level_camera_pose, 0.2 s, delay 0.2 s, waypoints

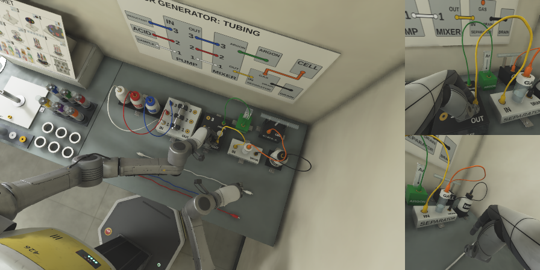R 134 1144 48, 24 95 21, 94 -28 20, 13, tips 15 30 134, 17 72 136, 7 47 80, -11 43 71. L 61 1161 250, 57 82 -9, -26 8 -96, 0, tips 17 -41 134, 17 -62 137, 7 -48 68, -11 -47 60. Base. Camera 1231, 0 97 23, 100 0 0
R534786262524595521594472520013t500500500i500500500m500500500r500500500 L515790313557582491474508404000t500500500i500500500m500500500r500500500 B500500500

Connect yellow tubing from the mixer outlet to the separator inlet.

R534786262524595521594472520014t500499500 L515792313556582491474507404000t508467484i508537481
